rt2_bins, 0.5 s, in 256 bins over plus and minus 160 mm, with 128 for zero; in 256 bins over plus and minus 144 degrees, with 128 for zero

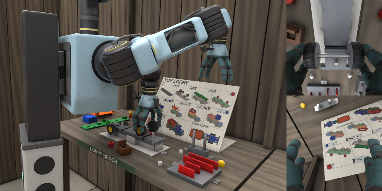R 562 -94 306, 0 0 -100, 0 100 0, 112, tips 19 -66 131, 19 66 131, -19 66 131, -19 -66 131. L 303 6 95, 0 1 -100, 95 31 0, 91, tips 19 52 131, 19 -55 131, -19 -54 132, -19 53 132. Base. Camera -180 -782 389, 49 85 -18, 87 -49 4

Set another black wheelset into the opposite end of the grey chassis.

0 128 128 128 128 128 128 0 128 128 128 128 128 128 128 128 128 128 128 128 128 129 127 128 128 128 81 128 128 128 128 128 128 128 128 128 128 128 128 128 128 128
